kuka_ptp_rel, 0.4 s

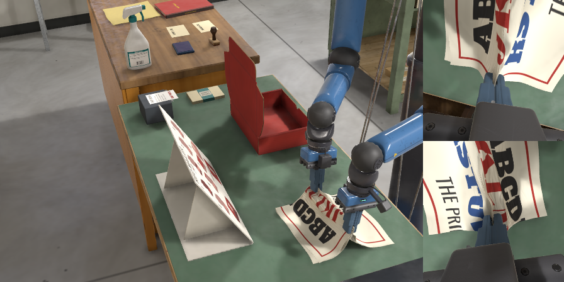R joints -22 3 90 2 -81 -43, 472 -51 82, 19 11 -98, 89 -44 12, 3. L joints -11 17 72 2 -82 -105, 554 115 79, 11 -6 -99, -89 44 -12, 5. Torso joints 816. Base. Camera 1544 645 1094, -57 -60 -55, -70 72 -6

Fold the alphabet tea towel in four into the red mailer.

R: PTP_REL {A1 -5.47, A2 -6.11, A3 18.14, A4 -11.36, A5 -3.14, A6 1.45}
R: GRIP(0.0)
L: PTP_REL {A1 0.55, A2 -10.11, A3 24.64, A4 2.85, A5 -0.76, A6 2.20}
L: GRIP(5.8)
